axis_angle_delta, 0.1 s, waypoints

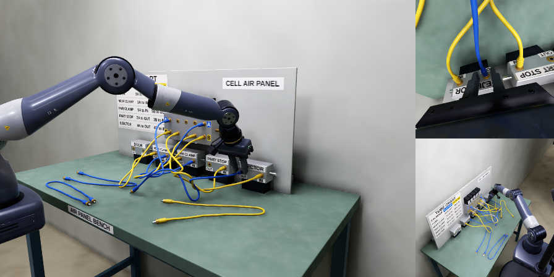R 699 -361 80, 43 1 -90, -2 100 1, 28. Base. Camera -158 -898 390, 77 61 -20, 62 -78 -1

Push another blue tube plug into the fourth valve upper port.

position: -1.4 0.0 2.7; rotation: -0.81 -0.11 -0.58 0.2
base: 0.0 0.0 0.0
